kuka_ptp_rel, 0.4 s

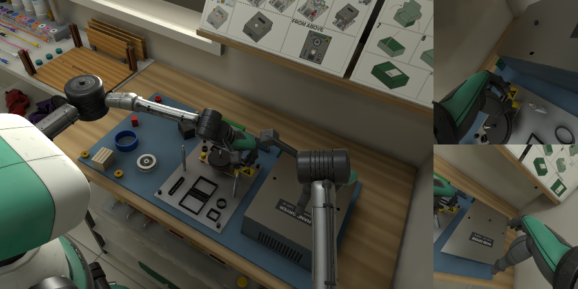R joints 128 54 -91 96 87 -77 33, 582 -208 259, 0 -1 -100, 98 19 0, 96, tips 15 -12 123, 21 106 124, 4 106 125, -13 107 122, -28 104 102. L joints 100 30 -88 91 60 -68 56, 622 38 69, 0 -1 -100, -99 17 0, 16, tips 16 -35 122, 23 -65 125, 6 -65 124, -10 -40 63, -21 -39 57. Torso joints 187. Base. Camera 179 -357 811, 44 50 -75, 78 -62 4

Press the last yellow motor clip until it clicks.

R: PTP_REL {A1 0.06, A2 -0.01, A3 0.03, A4 -0.06, A5 0.04, A6 -0.05, A7 -0.04}
L: PTP_REL {A1 -0.46, A2 1.33, A3 -0.09, A4 2.68, A5 -0.92, A6 -0.42, A7 1.41}
L: GRIP(25.9)
L: SET_thumb({thumb_x -1.0, thumb_y 6.6, thumb_z 1.7})
L: SET_index({index_x 0.4, index_y -1.9, index_z 0.8})
L: SET_middle({middle_x 0.8, middle_y -2.4, middle_z 1.4})
L: SET_ring({ring_x 0.0, ring_y 0.0, ring_z 1.5})
L: SET_little({little_x -0.2, little_y 0.0, little_z 1.5})
